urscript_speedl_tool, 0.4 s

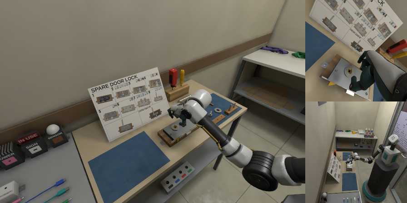R 109 562 550, 0 100 -1, -58 1 81, 30, tips 16 16 108, 16 78 108, 6 44 74, -10 40 66, -22 39 59. Base. Camera 1452, -2 61 79, 100 3 0

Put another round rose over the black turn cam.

speedl(in_tool([0.000, 0.002, -0.002, 0.00, 0.00, 0.00]), a=5)
rq_move(174)
set_thumb([0.000, 0.000, 0.000])
set_index([0.000, 0.000, 0.000])
set_middle([0.000, 0.000, 0.000])
set_ring([0.000, 0.000, 0.000])
set_little([0.000, 0.000, 0.000])
set_base([0.000, 0.000, 0.000])
